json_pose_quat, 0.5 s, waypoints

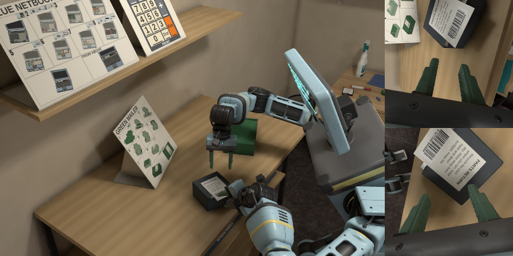R 524 -91 143, 0 18 -98, 100 1 0, 58. L 504 78 129, 54 -55 -64, -51 39 -77, 32. Base. Camera 499 1055 1075, 9 -83 -55, -99 -10 -2
{"right": {"position": [0.524, -0.091, 0.143], "rotation": [0.062, -0.701, -0.707, -0.065], "gripper": 0.058}, "left": {"position": [0.504, 0.078, 0.129], "rotation": [0.142, -0.381, 0.821, -0.401], "gripper": 0.032}, "base": [0.000, 0.000, 0.000]}

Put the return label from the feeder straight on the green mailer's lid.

{"right": {"position": [0.525, -0.091, 0.143], "rotation": [0.062, -0.702, -0.707, -0.064]}, "left": {"position": [0.483, 0.060, 0.131], "rotation": [0.168, -0.274, 0.821, -0.472]}}
